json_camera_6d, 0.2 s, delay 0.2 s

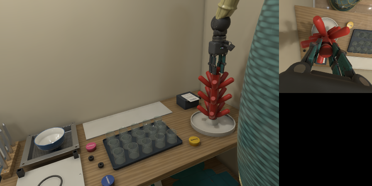R 407 -124 961, 9 90 42, -97 17 -15, 32. Camera 673, -9 -90 -42
{"arm": {"position": [0.407, -0.124, 0.961], "rotation": [0.208, 0.393, -0.896, -0.974, 0.170, -0.151], "gripper": 0.032}}

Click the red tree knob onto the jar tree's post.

{"arm": {"position": [0.406, -0.127, 0.961], "rotation": [0.209, 0.394, -0.895, -0.974, 0.170, -0.152], "gripper": 0.062}}
